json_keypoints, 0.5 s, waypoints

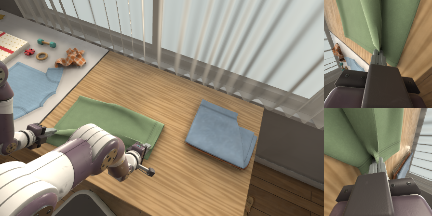R 539 -105 25, 73 13 -67, 64 21 74, 6. L 302 273 27, 61 21 -77, -74 -19 -64, 3. Base. Camera 311 -338 847, 44 33 -83, 65 -76 5
{"right": {"points": [451.7, -120.6, 106.1, 530.6, -107.9, 15.6, 547.5, -102.4, 34.9]}, "left": {"points": [229.2, 247.6, 119.2, 293.4, 271.0, 19.8, 310.7, 275.6, 34.8]}, "base": [0.0, 0.0, 0.000]}

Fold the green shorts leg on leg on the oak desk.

{"right": {"points": [454.1, -119.6, 108.9, 529.8, -108.0, 14.8, 553.1, -100.4, 41.5]}, "left": {"points": [225.2, 247.0, 121.7, 283.6, 268.9, 17.5, 312.2, 276.3, 42.0]}, "base": [-0.2, -0.1, 0.000]}
